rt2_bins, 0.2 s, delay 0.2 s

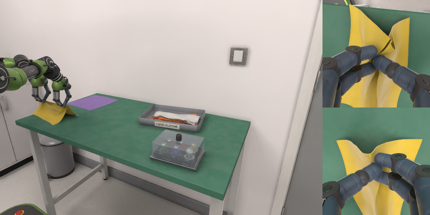R 432 -49 87, 0 1 -100, -100 -5 0, 0, tips 0 -1 141, 12 7 144, -12 2 143. L 421 135 84, -1 0 -100, 100 5 -1, 0, tips 0 5 142, 12 -7 145, -12 -6 144. Base. Camera -200 -1071 469, 80 50 -35, 53 -85 0

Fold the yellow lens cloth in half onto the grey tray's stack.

0 130 128 148 128 128 128 255 128 128 128 128 128 128 128 128 128 129 127 146 128 128 128 255 128 128 128 128 128 128 128 128 128 128 128 128
